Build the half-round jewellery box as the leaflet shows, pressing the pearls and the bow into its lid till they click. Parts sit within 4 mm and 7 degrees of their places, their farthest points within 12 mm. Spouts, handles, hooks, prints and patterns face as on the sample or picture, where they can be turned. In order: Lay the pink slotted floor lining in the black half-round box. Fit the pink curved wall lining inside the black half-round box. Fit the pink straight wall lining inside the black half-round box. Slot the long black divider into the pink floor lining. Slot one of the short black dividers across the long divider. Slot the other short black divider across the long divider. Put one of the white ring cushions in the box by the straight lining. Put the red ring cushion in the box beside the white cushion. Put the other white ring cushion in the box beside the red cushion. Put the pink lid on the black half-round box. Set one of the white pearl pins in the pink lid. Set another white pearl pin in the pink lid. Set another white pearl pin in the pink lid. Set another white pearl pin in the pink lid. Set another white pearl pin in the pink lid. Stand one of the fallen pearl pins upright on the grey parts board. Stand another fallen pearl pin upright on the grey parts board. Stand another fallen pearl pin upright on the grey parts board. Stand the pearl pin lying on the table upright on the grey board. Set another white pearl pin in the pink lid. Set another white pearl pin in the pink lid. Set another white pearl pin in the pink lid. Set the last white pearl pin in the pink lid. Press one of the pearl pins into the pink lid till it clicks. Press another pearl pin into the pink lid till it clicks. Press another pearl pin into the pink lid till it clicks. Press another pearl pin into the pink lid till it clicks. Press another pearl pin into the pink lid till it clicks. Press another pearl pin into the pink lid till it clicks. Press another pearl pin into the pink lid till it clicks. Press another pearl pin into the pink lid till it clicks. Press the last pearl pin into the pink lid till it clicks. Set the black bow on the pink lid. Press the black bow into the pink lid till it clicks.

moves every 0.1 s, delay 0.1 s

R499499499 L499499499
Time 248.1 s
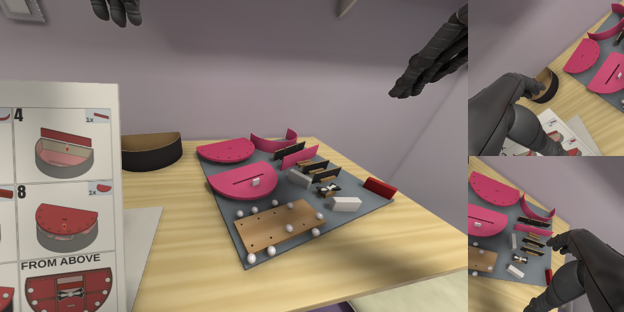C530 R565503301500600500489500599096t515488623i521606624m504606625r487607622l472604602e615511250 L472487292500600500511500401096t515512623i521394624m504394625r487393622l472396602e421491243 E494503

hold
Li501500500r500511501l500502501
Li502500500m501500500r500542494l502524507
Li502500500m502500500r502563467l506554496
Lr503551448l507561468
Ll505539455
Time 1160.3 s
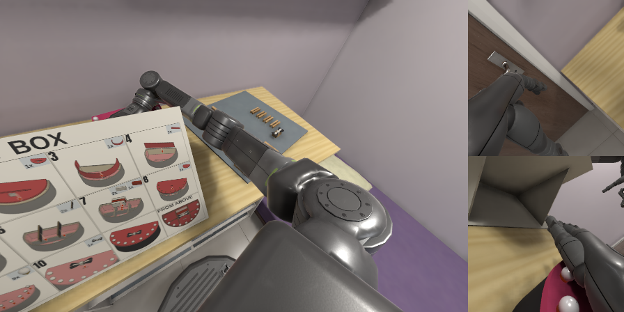C550 R427605338483590460464456418028t555604574i526641600m504653602r483642601l460623585e503574336 L332543258501600499535499406096t515513623i523396625m506394626r490460566l479461559e386535193 E453543

R500482498497502502500
R493481495498505502500
R485486491499509502500
R480497490499511501500e501504499
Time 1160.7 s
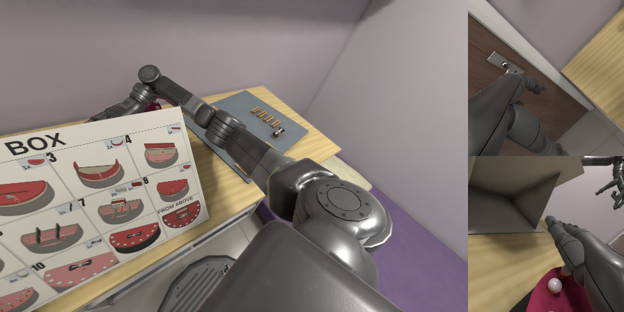C550 R426600336480589459460454421028t555604575i526641600m504653602r483642601l460623585e505574336 L332542257501600499535499406096t515513623i523396625m506394626r490460566l479461559e387535192 E453543

R481504492499510501500
R489510496499506501500
R497511498
R501511500500501500500
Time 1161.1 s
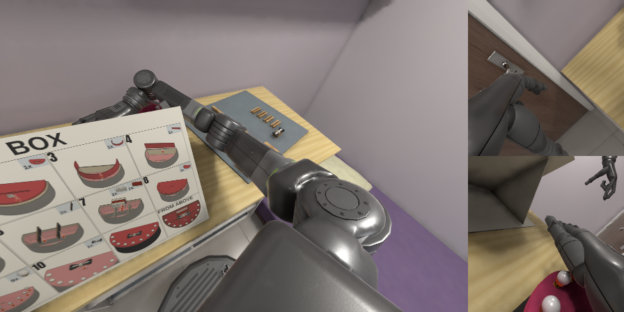C550 R419602334475588460452453426028t555604575i526641600m504653602r483642601l460623585e506577335 L332542257501600499535499406096t515513623i523396625m506394626r490460566l479461559e387535192 E453543

R501510500
R502513499
R502516499
R501516500
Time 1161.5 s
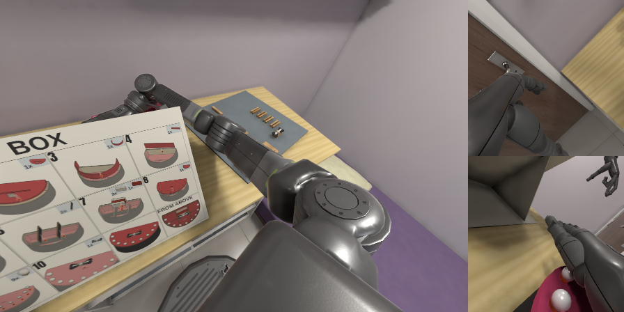C550 R418605334475589461451454426028t555604574i526641600m504653602r483642601l460623585e505578335 L332542257501600499535499406096t515513623i523396625m506394626r490460566l479461559e386535192 E453543

R501517500
R502512499
R502505499
R502496499
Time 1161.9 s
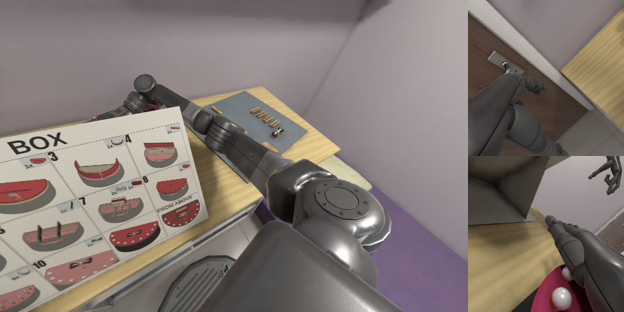C550 R418605335476590463451455425028t555604574i526641600m504653602r483642601l460623585e504578335 L332543258501600499535499406096t515513623i523396625m506394626r490460566l479461559e386535193 E453543

R501487499
R496483499498503502500
R491482499499506502500
R485489500499510501500
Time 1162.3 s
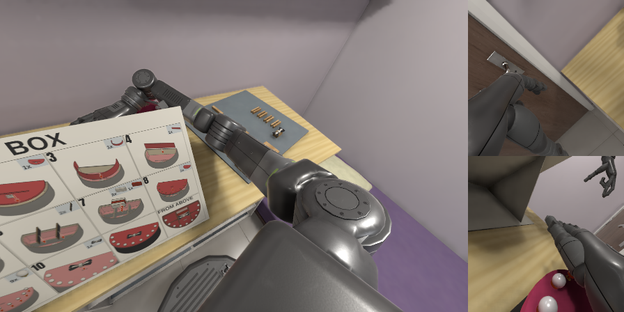C550 R417601334474589462449454427029t555604574i526641600m504653602r483642601l460623585e506577335 L332542257501600499535499406096t515513623i523396625m506394626r490460566l479461559e387535192 E453543

R481495500500512501500
R482499500500511501500
R486499500500509501500
R493499501
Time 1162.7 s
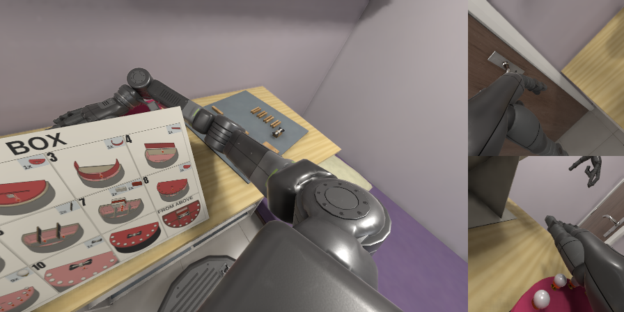C550 R409599334468588466439453436029t555604575i526641600m504653602r483642601l460623585e505578334 L332542257501600499535499406096t515513623i523396625m506394626r490460566l479461559e387535192 E453543

R498499500500502500500
R501499500
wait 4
R502500500
hold
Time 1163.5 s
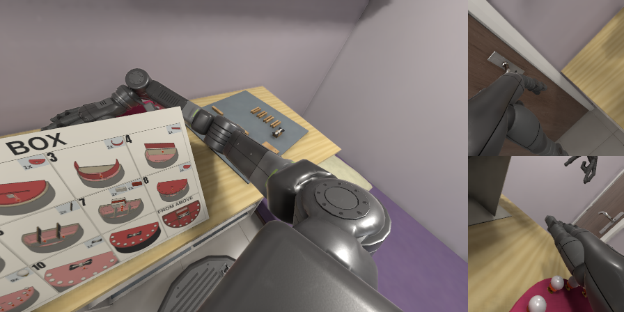C550 R408599334467588467437453438029t555604575i526641600m504653602r483642601l460623585e505578334 L332542257501600499535499406096t515513623i523396625m506394626r490460566l479461559e387535192 E453543

hold
hold
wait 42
R501504499e500499500
R501510499
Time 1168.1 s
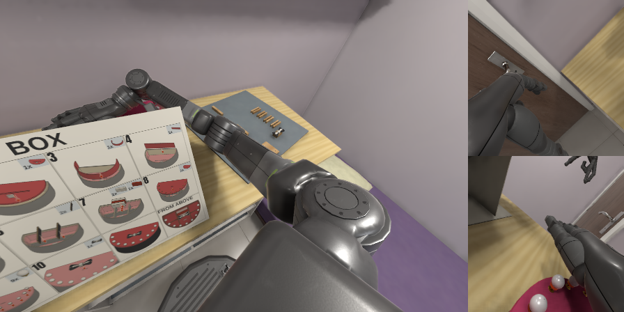C550 R408600334467588467438453438029t555604575i526641600m504653602r483642601l460623585e505578334 L332542257501600499535499406096t515513623i523396625m506394626r490460566l479461559e387535192 E453543

R502512500
R502510500
R502508500
R502511500
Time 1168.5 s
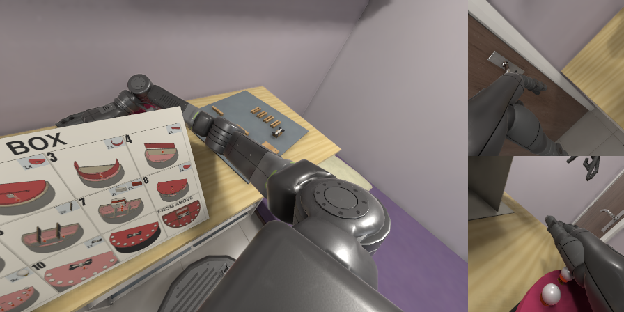C550 R408603334467588467437453438028t555604574i526641600m504653602r483642601l460623585e505579334 L332542257501600499535499406096t515513623i523396625m506394626r490460566l479461559e387535192 E453543

R501514500
R501517500
R501516500
R502517500
